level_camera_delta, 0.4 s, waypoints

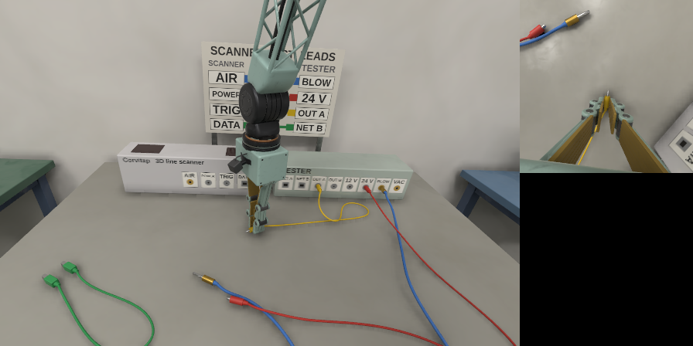R 16 479 571, 0 100 0, -50 0 87, 12. Camera 507, 3 49 87, 100 -5 0

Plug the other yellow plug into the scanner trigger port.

R487444507500540500488
